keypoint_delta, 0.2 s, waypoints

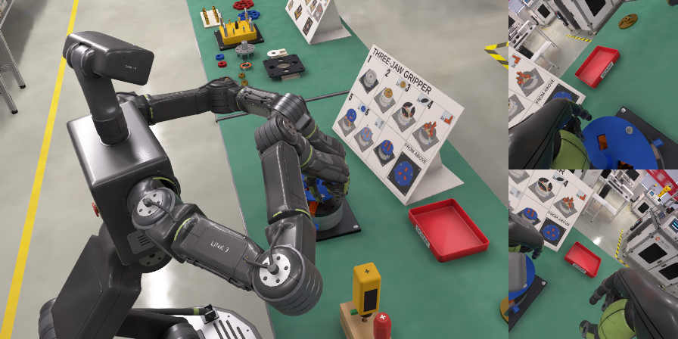R 69 765 830, -1 100 1, 98 1 19, 14, tips 15 26 124, 15 68 126, 6 43 74, -10 40 66, -22 39 60. L 82 870 1005, -11 99 2, -99 -11 11, 60, tips 15 4 125, 15 -98 125, 6 -44 73, -10 -41 64, -22 -40 58. Base. Camera 1003, -8 63 77, 99 12 0

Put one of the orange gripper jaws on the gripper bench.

R500500500496500499504500501t500500500i500500500m500500500r500501499l501500499 L501500499503500501493500501t500500500i500500500m500500500r500500500l501500501 B500500500
